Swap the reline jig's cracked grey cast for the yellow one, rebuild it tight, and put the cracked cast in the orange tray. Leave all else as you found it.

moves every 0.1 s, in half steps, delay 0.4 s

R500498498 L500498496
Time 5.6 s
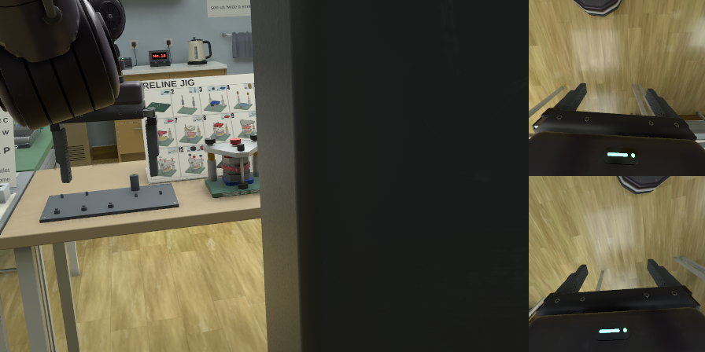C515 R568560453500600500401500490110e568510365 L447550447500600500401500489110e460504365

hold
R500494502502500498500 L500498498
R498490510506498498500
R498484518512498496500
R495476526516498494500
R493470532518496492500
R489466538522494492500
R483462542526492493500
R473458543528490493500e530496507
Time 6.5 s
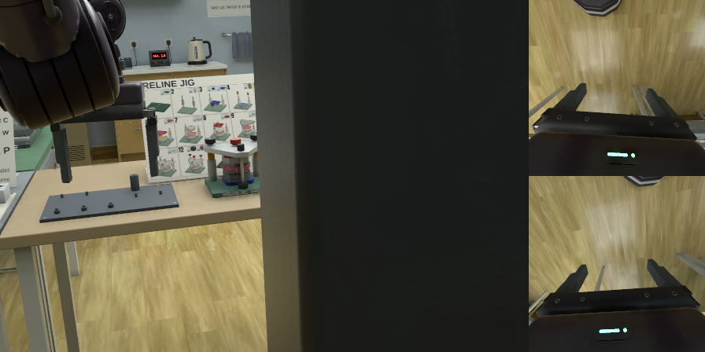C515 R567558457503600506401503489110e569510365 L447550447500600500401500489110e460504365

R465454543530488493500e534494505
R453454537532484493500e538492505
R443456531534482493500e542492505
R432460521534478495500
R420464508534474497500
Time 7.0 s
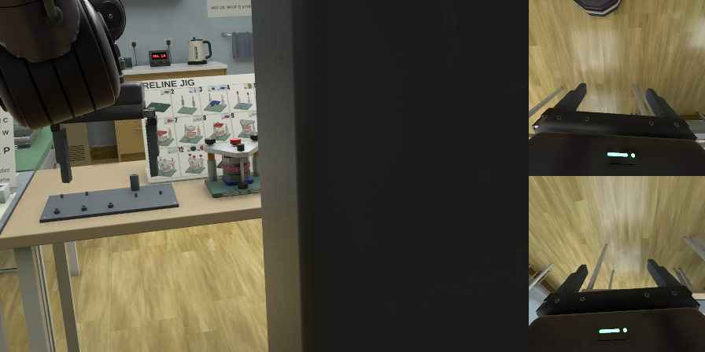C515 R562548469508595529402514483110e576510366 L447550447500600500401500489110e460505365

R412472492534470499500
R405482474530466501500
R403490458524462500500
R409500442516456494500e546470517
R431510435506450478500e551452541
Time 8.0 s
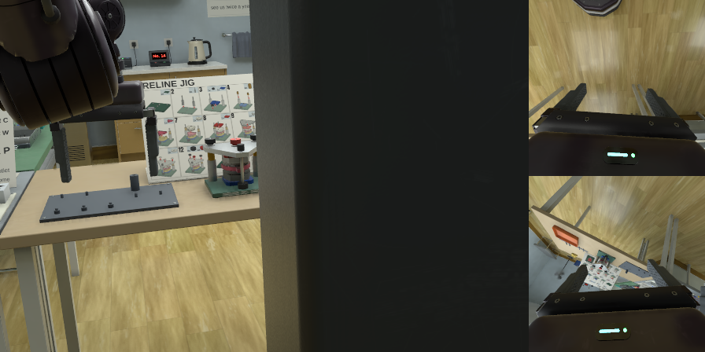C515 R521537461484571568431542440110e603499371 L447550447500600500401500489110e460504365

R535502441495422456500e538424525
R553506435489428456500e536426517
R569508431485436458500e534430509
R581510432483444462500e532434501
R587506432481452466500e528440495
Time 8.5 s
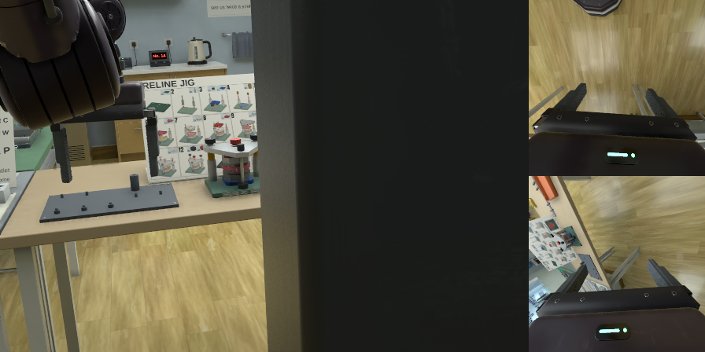C515 R525538447475579555507559419110e616479383 L447550447500600500401500489110e460505365

R587502432479458470500e524448490
R585498434477464472500e522454490
R579494438476470476500e516462490
R569492443478476480500e514468490
R559490449482480484500e512476488
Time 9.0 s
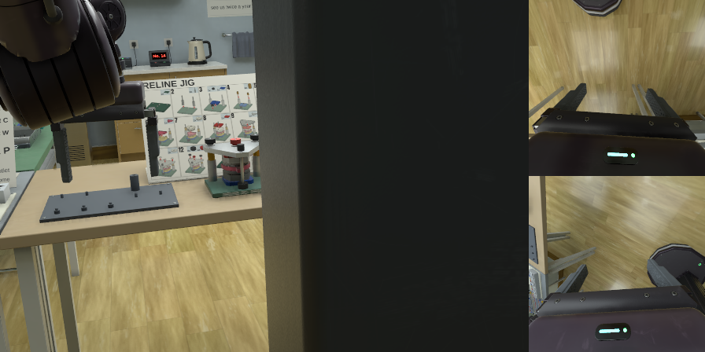C515 R546541429482594529566534433110e626460383 L448550447500600500401500489110e460504365

R549490455484484488500e510476490
R539490461486488492500
R529492473488492494500
R516494482492496494500
R506496490
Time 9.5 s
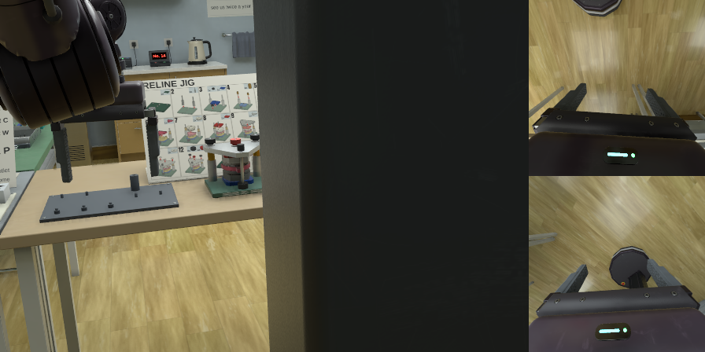C515 R566540413496600508585508448110e632449378 L448550447500600500401500489110e460504365

hold
hold
R498498498500498500500
hold
hold
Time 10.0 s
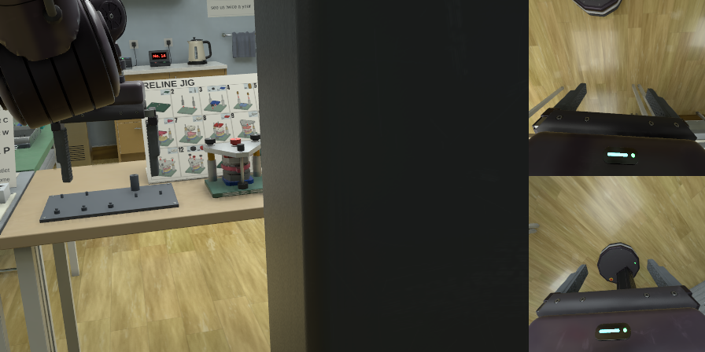C515 R571539407500600500588500452110e634447376 L448550447500600500401500489110e460504365

L498496502502504502500
L496490508506510504500
L494484516508518506500
L496478524512528508500
L495472530514536510500
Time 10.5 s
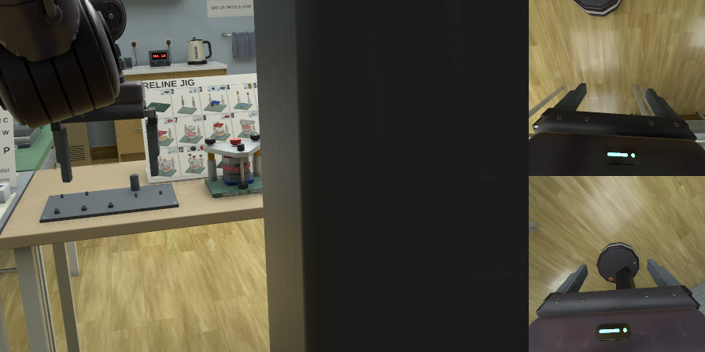C515 R571539407500600500588500453110e634447376 L448550447500600500401500490110e460504365

L497468534514544514500
L501466536516552518500e460490511
L505466534516558522500e456490507
L507470530512564524500e454486511
L511474526507572526500e450482513
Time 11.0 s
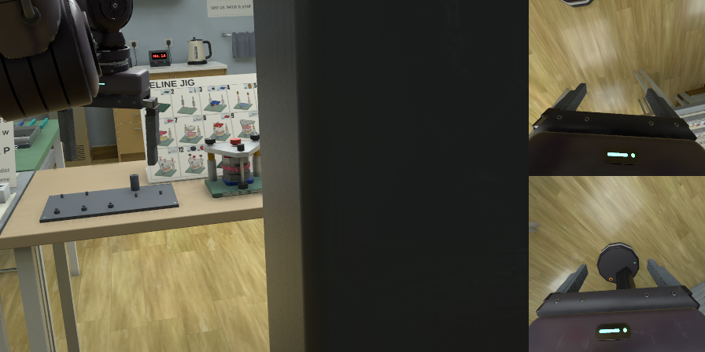C515 R571539407500600500588500453110e634447376 L447545454492599511402491515110e456503367

L516478520505578530500e448478515
L522480516503584532500
L532472519503588530500
L544460523503592530500
L554450523503596532500e453448531
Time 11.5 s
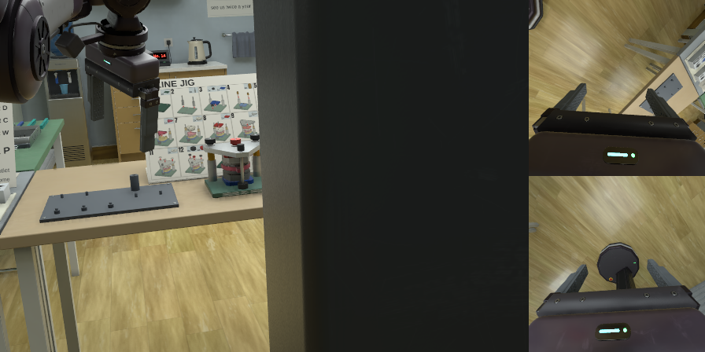C515 R571539407500600500588500453110e634447376 L449537463482594530434466567110e445500369

L558452517503598534500e455440533
L552462505501596534500e455438529
L542476489497596536500e457438525
L528490477493594538500e460436521
L513504464489588536500e462436515
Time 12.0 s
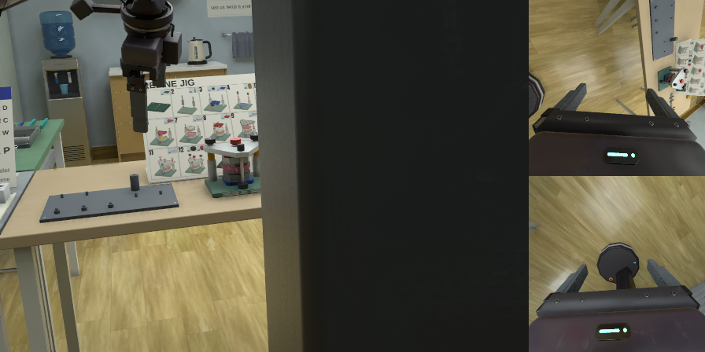C515 R571538408500600500588500453110e634447376 L461527470488587547522456587110e431491374

L497514454485584534500e462440507
L483522446481580532500e466442505
L469528439477574530500e468444501
L461528435477566526500e470448497
L455528433476560522500e472452493
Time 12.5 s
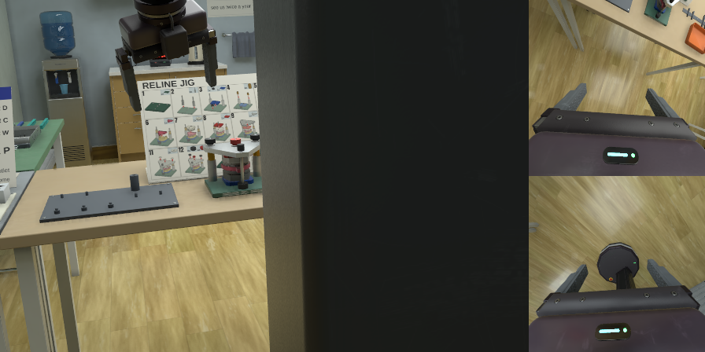C515 R571539408500600500588500453110e634447376 L469525465500589546592483534110e418474380

L451526433476554516500e476458492
L451522435476548512500e480464492
L451520437476542510500e482466492
L457514441480534506500e484468492
L463510447482528504500e488478492
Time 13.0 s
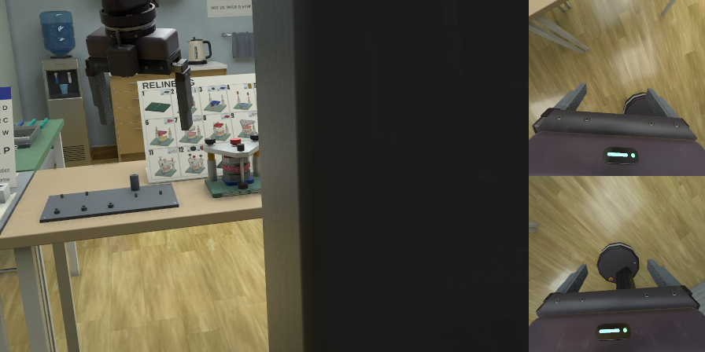C515 R571538407500600500588500453110e634447376 L460533448501597526595507470110e408459379

L469508455484522502500e492484494
L477506466488518502500e496486498
L483504474492512500500e498490500
L490502484494506500500
L496500492
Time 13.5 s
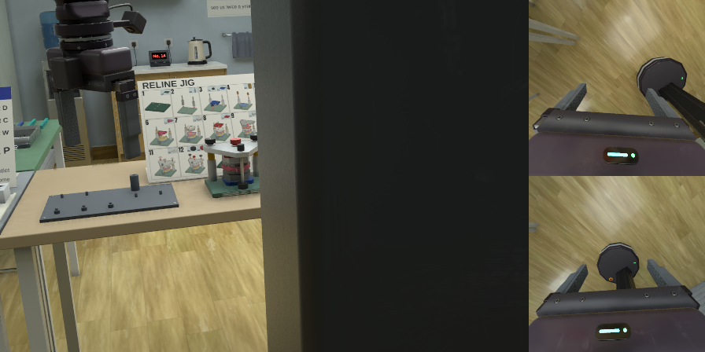C515 R571538407500600500588500453110e634447376 L448537432500600506578504438110e402450375

hold
hold
hold
hold
L500498496
hold
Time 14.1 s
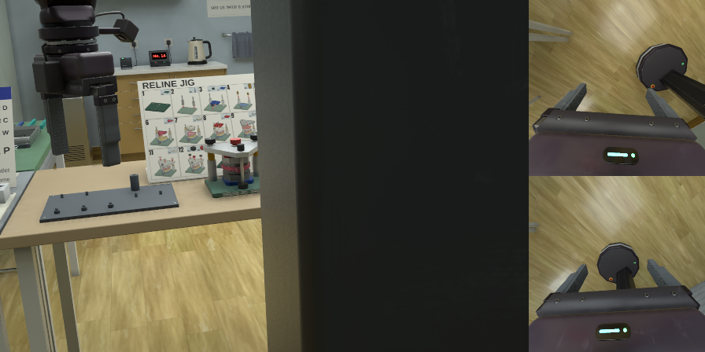C515 R571539408500600500588500453110e634447376 L445539428500600500573500432110e401447373

L498498496
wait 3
R500508498e498504506 L500508498e504508504
R500524498e498520506 L500524498e504524504
R500538498e498538504 L500538498e504540504
R500544498e498544504 L500544498e504544504
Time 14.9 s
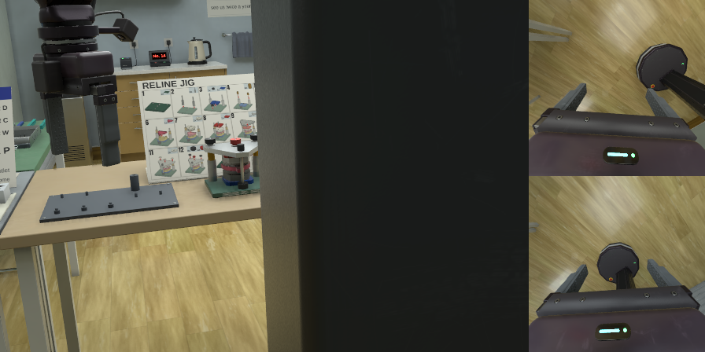C515 R571539407500600500588500453110e634447376 L445538427500600500573500432110e401447373

R500542498e498544504 L500542498e504544504
R500534498e498540502 L500532498e502540504
R500518496e498524502 L500516496e502522504
L500504496e502508502
hold
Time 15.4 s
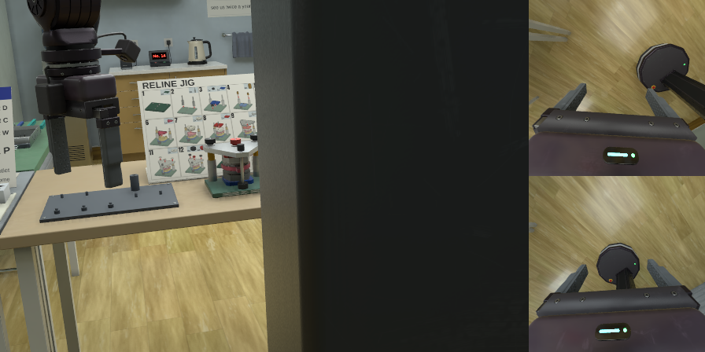C515 R571547407500600500588500453110e633454377 L445546427500600500573500432110e401455373

hold
hold
hold
B501499500
B503498502
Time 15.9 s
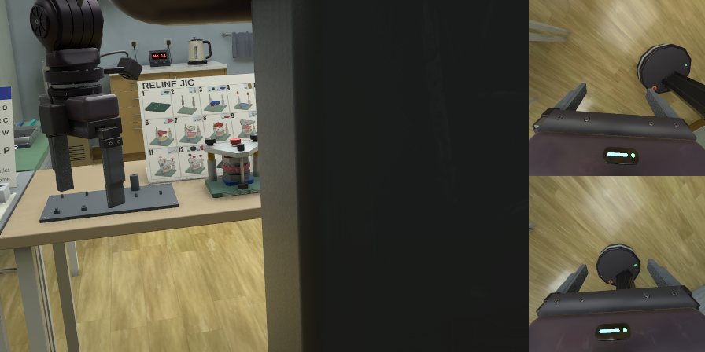C515 R571551407500600500588500453110e634459376 L445551427500600500573500432110e401460373

B506495504
R500500500 B509493505
B513490507
B516488509
B519486511
B521484512
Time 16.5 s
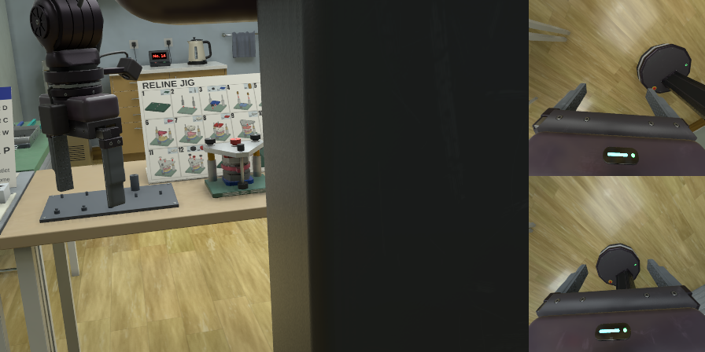C515 R571551409500600500589500454110e634459379 L445551428500600500574500432110e401460374

B524481513
B527479515
B530478517
B532476518
B534474519
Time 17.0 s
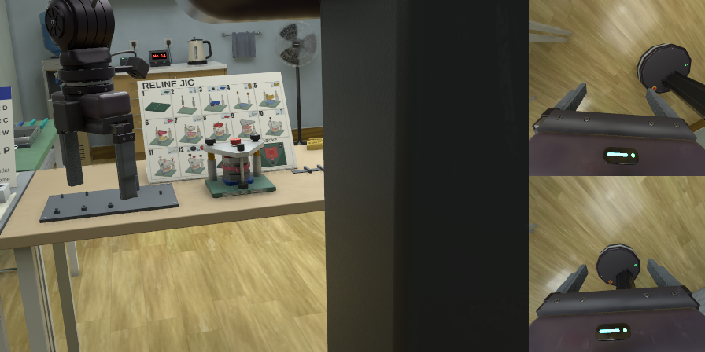C515 R574551421500600500590500457110e637459393 L447551436500600500576500435110e405460380

B537472521
B539471522
B541469523
B543468525
B545466526
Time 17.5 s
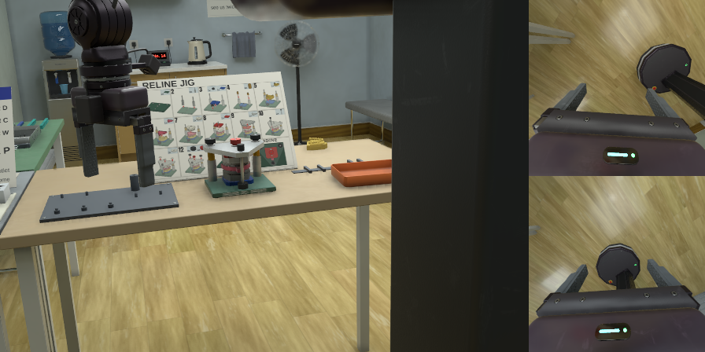C515 R577551443500600500593500463110e643459419 L450551449500600500580500440110e412460391

B546465526
B548464526
L500498498 B549464527
B550463529
B551462529
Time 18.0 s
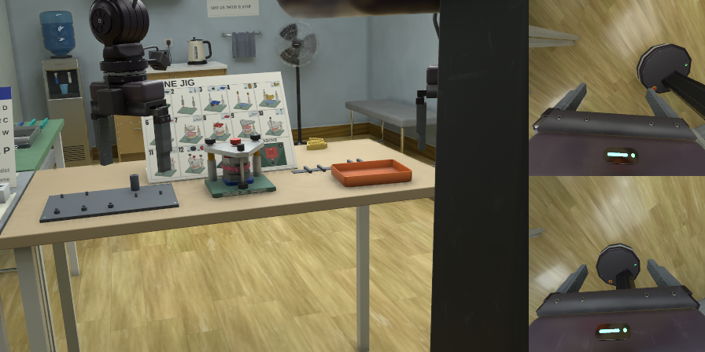C515 R579551474500600500596500472110e647459456 L452551468500600500585500448110e419460406

B552461529
B553461529
B553461530
B553461530
R499498497 B553461530
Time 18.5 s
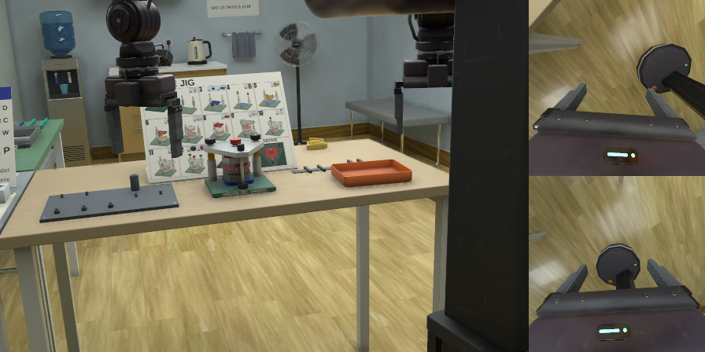C515 R579551510500600500598500482110e647459499 L452551490500600500590500457110e427460425

B553461529
B552461529
B552462529
B551463529
B550463528
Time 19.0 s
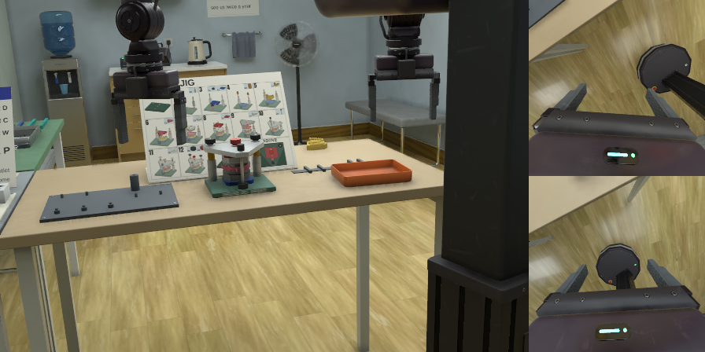C515 R573551548500600500600500494110e642459546 L450551514500600500595500468110e432460447

B549463528
B547465527
B546466526
B544467525
B543468524
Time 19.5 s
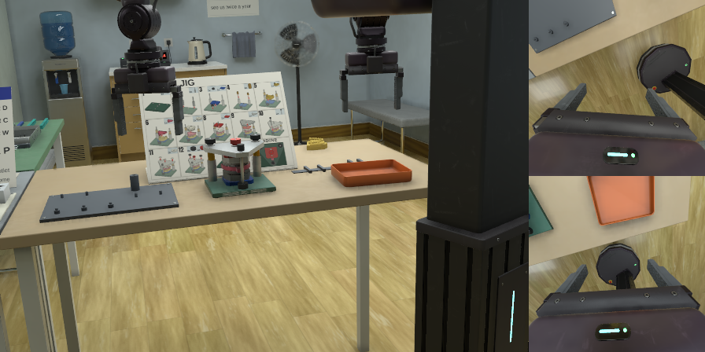C515 R563551585500600500600500505110e633459590 L445551537500600500598500479110e435460468

B541469523
B538471521
B536473520
B534474519
B531476518
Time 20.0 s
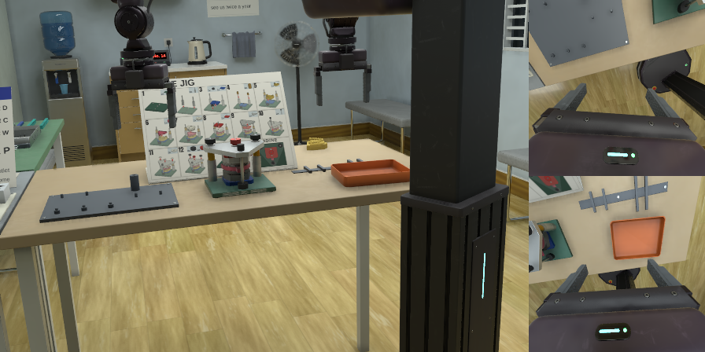C515 R552551616500600500599500515110e620459628 L438551556500600500599500489110e435460486

B529478517
B526480515
B523482513
B520485511
B518487510
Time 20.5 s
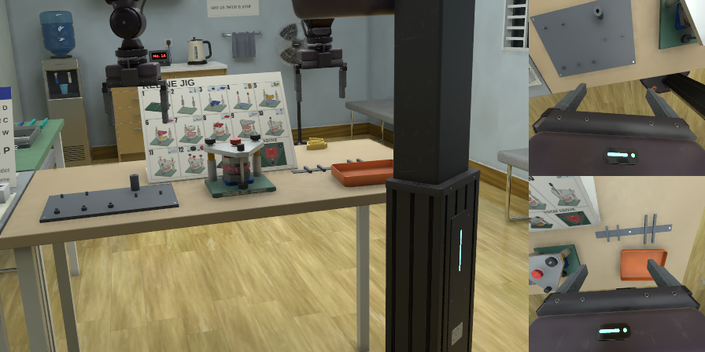C515 R540552639500600500597500523110e608459657 L432551571500600500600500497110e434460501

B515489509
B512491507
B508493505
B505495503
hold
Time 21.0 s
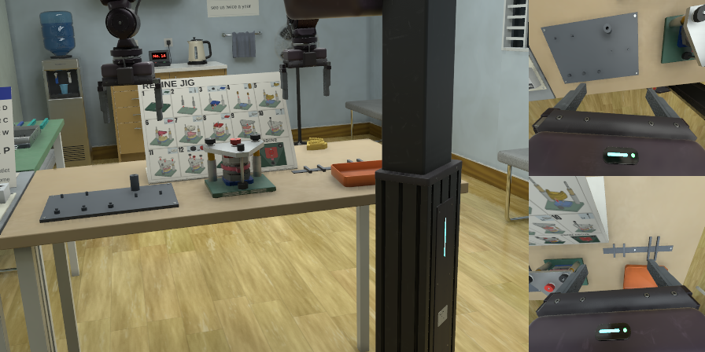C515 R532551654500600500596500527110e599459674 L428551581500600500600500502110e433460510

hold
hold
hold
hold
hold
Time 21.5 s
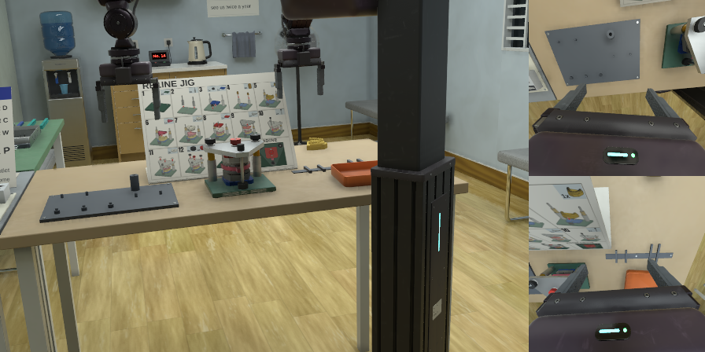C515 R529551658500600500596500529110e595459680 L426551584500600500600500503110e433460513

hold
hold
hold
hold
hold
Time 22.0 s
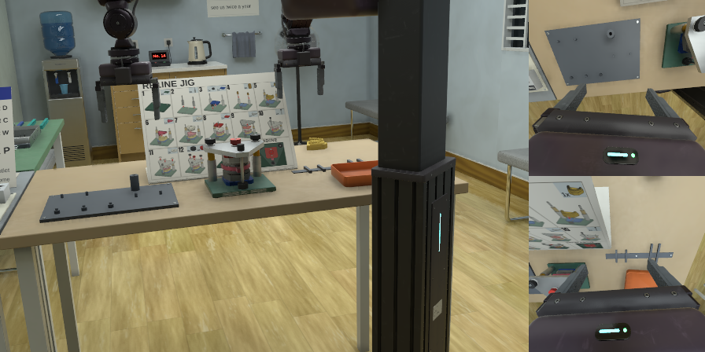C515 R529551658500600500596500529110e595459680 L426551583500600500600500503110e433460513

E495512
E485534
E477552
E477552
hold
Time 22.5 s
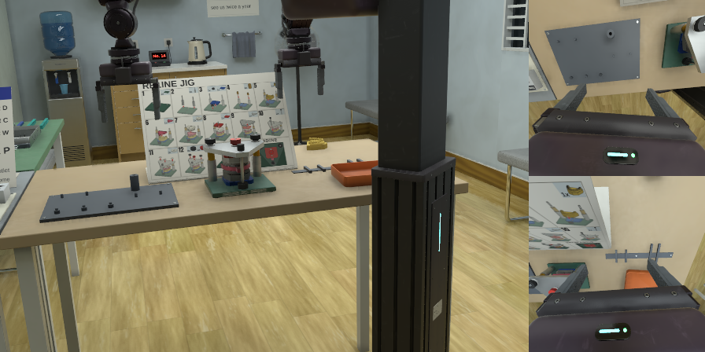C515 R529551658500600500596500529110e595459680 L426551583500600500600500503110e433460513

hold
hold
hold
hold
hold
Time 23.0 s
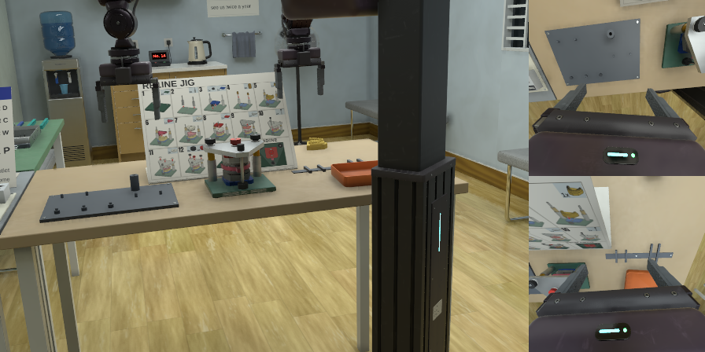C515 R529551658500600500596500529110e595459680 L426551583500600500600500503110e433460513

hold
L519504511500516500460e498490524
L539510528500536500460e498488540
L558514546500554500460e499496557
L571516555500568500500
L579518561500574500500
L581520563500578500460
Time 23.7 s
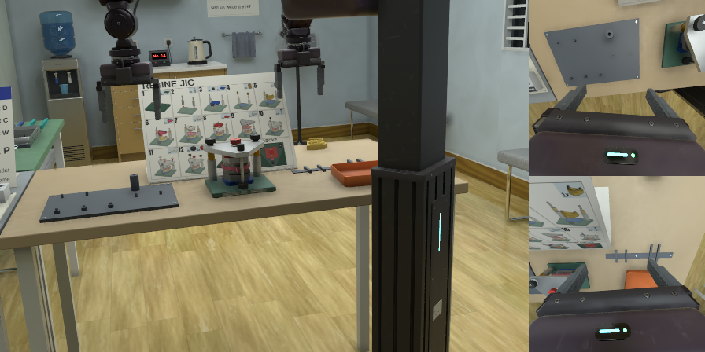C515 R529551658500600500596500529110e595459680 L427552584500600500600500498110e432459515

L582522561500578500461
L582522561503576500500
L577520557501574498500
L570516554501568498500
L553512540502550501500
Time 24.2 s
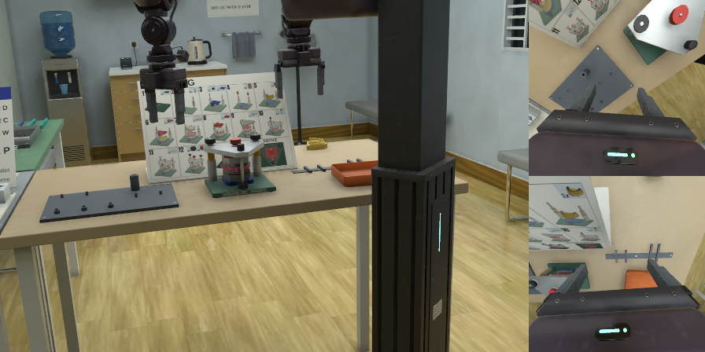C515 R529551658500600500596500529110e595459680 L446557600500600499579500438070e434459534

L535508524502532501500
L517502511501516498500
hold
L498498496500500500500
hold
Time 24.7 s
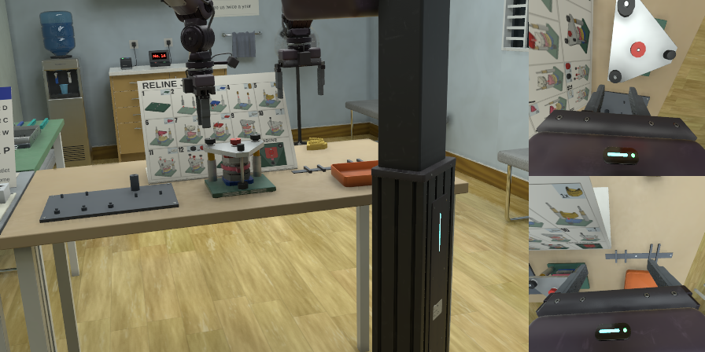C515 R529552658500600500596500529110e595459680 L466562616500600500525500403044e441461554

hold
hold
hold
L501500496
hold
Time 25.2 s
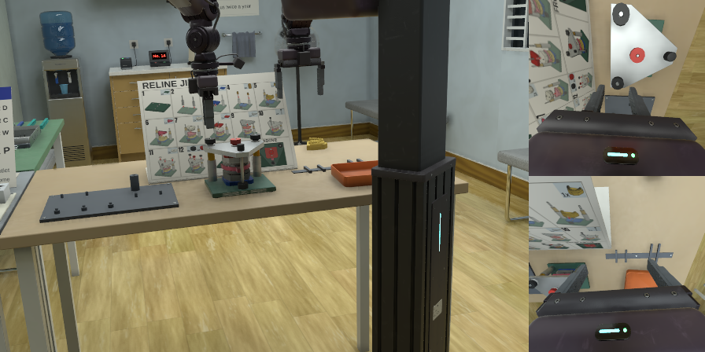C515 R529551658500600500596500529110e595459680 L468563618500600500518500402044e442461556

hold
hold
hold
hold
hold
hold
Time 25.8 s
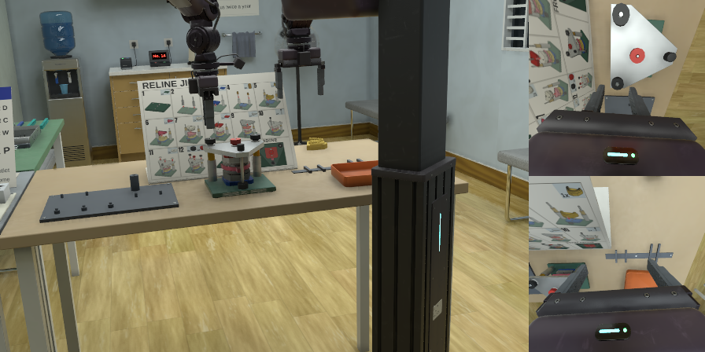C515 R529551658500600500596500529110e595459680 L468563618500600500518500402044e442461556

L498520496
L498542493
L498546493
L500538497
L503522497
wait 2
L500498497501500498473
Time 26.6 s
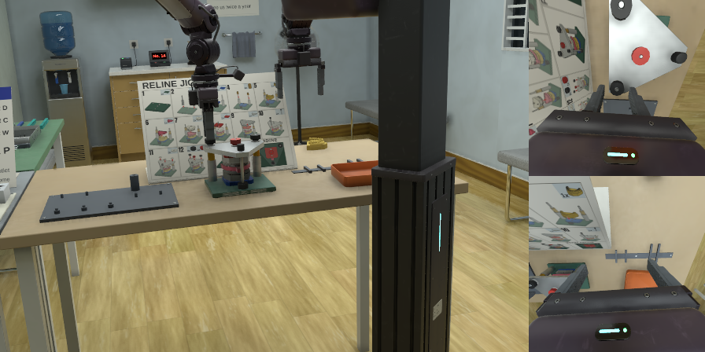C515 R529551658500600500596500529110e595459680 L467571617500600500518500402044e443465557

hold
hold
hold
hold
hold
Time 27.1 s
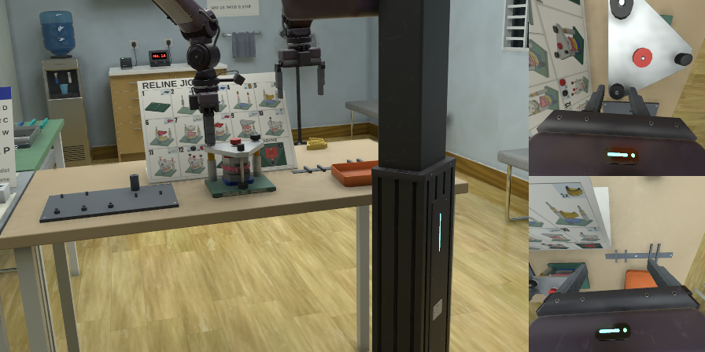C515 R529551658500600500596500529110e595459680 L467573617500600500518500402044e443467557

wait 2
L500498497500450500500
L500498497500400500500
L500498497500384500500
L500498497500384500500
L500498497500384500500
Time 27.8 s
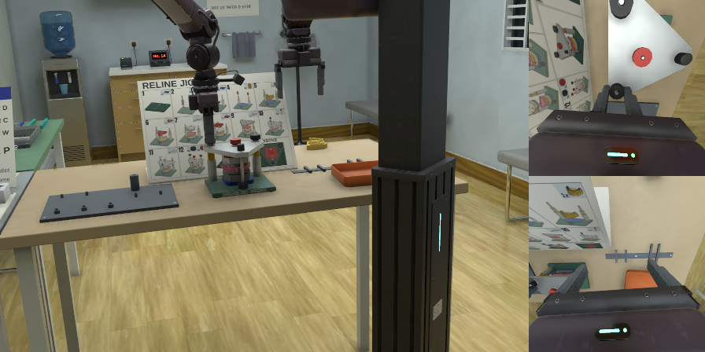C515 R529551658500600500596500529110e595459680 L467573617501600500523500403027e443467557

L500498497500384500500
L500498497500384500500
L500498497500384500500e504508501
L498498499498384499500e502494507
L498498499498384499500e502496507
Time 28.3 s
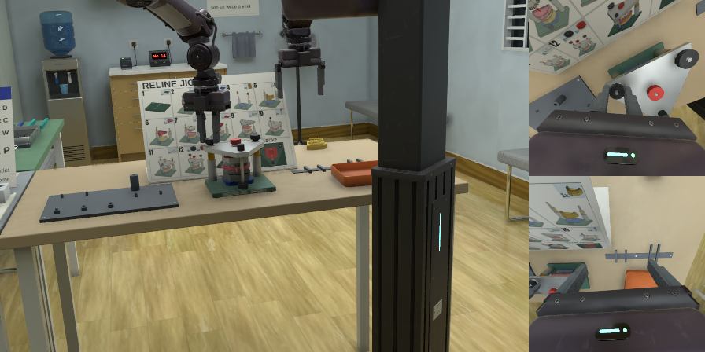C515 R529551658500600500596500529110e595459680 L467573617500600500597500477027e443476553

L498498499500382500500e502496507
L498498499500384500500e502502501
L497498497500384500500e502500501
L497498497500382500500e502500501
L498498496500384500500e502498504
